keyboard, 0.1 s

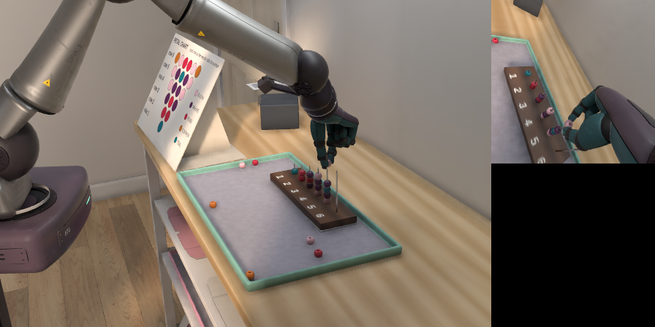R 139 474 1127, 0 100 0, 55 0 83, 3, tips 16 35 124, 15 61 126, 7 45 63, -10 42 56, -22 41 51. Camera 598, -2 39 92, 100 5 0

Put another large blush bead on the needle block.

> a1 f1 s1 x3
